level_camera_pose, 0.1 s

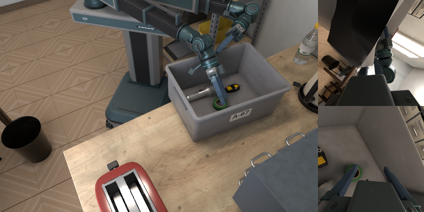R 241 782 637, 38 69 -62, -31 -54 -78, 80. L 228 694 824, -67 32 -67, 23 -77 -60, 17. Camera 869, -2 79 61, 100 3 0
R560695409538569438469446422080 L557673456433532433523423440017

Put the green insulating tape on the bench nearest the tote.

R561697411539570440469449420080 L557673456432531434523423440000
